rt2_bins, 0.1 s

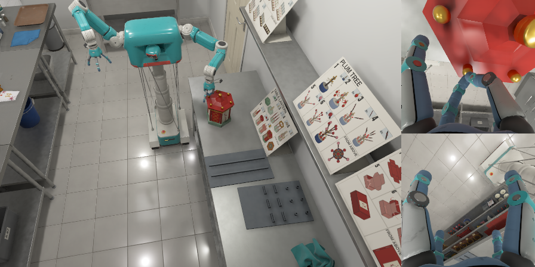R 290 -386 1284, 0 0 -100, 0 100 0, 126, tips 0 -73 123, 72 0 123, 0 72 123, -72 0 123. L 531 347 1088, 2 -1 -100, 60 80 1, 0, tips 0 3 121, 75 0 122, 0 -4 121, -76 0 122. Base. Camera 1845 53 2451, -58 10 -81, 17 98 0

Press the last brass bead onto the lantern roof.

0 129 128 128 128 128 128 0 128 128 128 128 128 128 128 128 128 128 128 128 128 126 143 128 128 128 255 128 142 143 134 128 125 128 116 151 122 128 125 128 128 128
